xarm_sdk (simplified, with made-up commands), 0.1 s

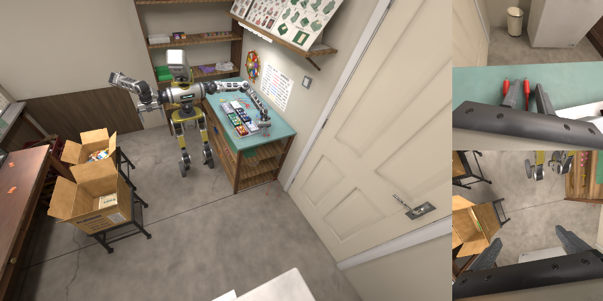R 370 -283 1192, 0 0 -100, 0 100 0, 110. L 428 588 817, 72 -25 -64, -33 -94 0, 32. Base. Camera 1380 -213 1882, -62 27 -73, 38 92 2
right.set_servo_cartesian([370.2, -282.8, 1192.2, 180.0, 0.0, -180.0])
right.set_gripper_position(850)
left.set_servo_cartesian([427.9, 587.8, 816.6, -179.6, -49.9, -19.5])
left.set_gripper_position(245)
base.move(0.0, 0.0, 0.0)

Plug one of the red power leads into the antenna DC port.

left.set_servo_cartesian([427.9, 587.9, 816.5, -180.0, -50.3, -19.3])
left.set_gripper_position(0)
base.move(-0.2, 0.0, 0.0)
